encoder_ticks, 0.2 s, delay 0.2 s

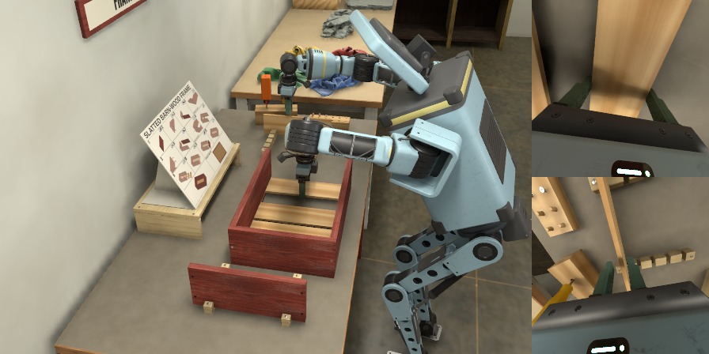R joints 119 26 -83 51 85 -95 -164, 674 -274 130, 0 -1 -100, -16 99 -1, 24. L joints 135 23 -124 106 -84 59 87, 470 101 20, 0 -1 -100, 17 -99 1, 92. Torso joints 367. Base. Camera -59 1610 1117, 35 -76 -55, -92 -39 -3
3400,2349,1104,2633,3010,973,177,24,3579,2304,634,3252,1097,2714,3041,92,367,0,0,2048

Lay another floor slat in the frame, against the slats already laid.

3400,2349,1104,2634,3010,973,178,24,3599,2375,603,3301,1080,2707,3015,77,368,0,0,2048
